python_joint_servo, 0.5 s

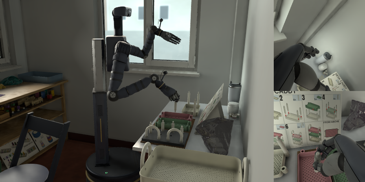R joints -17 13 12 131 3 -70 65, 440 -328 172, 44 31 -84, 57 -82 0, 12, tips 15 36 124, 22 64 124, 3 61 122, -10 40 66, -21 39 59. L joints 63 39 -25 125 54 -87 121, 540 116 583, 38 -86 -33, -84 -47 25, 96, tips 15 12 123, 21 -106 124, 4 -106 125, -13 -107 122, -28 -104 102. Torso joints 766. Base. Camera -30 -2039 690, 11 96 -25, 99 -11 0
right.servo_j([-0.298, 0.226, 0.208, 2.282, 0.046, -1.214, 1.139])
right.gripper.move(0.012)
right.move_thumb(0.015, 0.036, 0.124)
right.move_index(0.022, 0.064, 0.124)
right.move_middle(0.003, 0.061, 0.122)
right.move_ring(-0.010, 0.040, 0.066)
right.move_little(-0.021, 0.039, 0.059)
left.servo_j([1.096, 0.686, -0.440, 2.188, 0.939, -1.518, 2.111])
left.gripper.move(0.096)
left.move_thumb(0.015, 0.012, 0.123)
left.move_index(0.021, -0.106, 0.124)
left.move_middle(0.004, -0.106, 0.125)
left.move_ring(-0.013, -0.107, 0.122)
left.move_little(-0.028, -0.104, 0.102)
torso.move(0.766)
base.move(0.000, 0.000, 0.000)

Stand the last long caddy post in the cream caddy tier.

right.servo_j([-0.007, 0.224, -0.104, 2.085, -0.121, -1.286, 1.272])
right.gripper.move(0.000)
right.move_thumb(0.014, 0.043, 0.122)
right.move_index(0.022, 0.061, 0.123)
right.move_middle(0.004, 0.057, 0.120)
right.move_ring(-0.010, 0.040, 0.067)
left.servo_j([1.099, 0.685, -0.440, 2.187, 0.941, -1.520, 2.111])
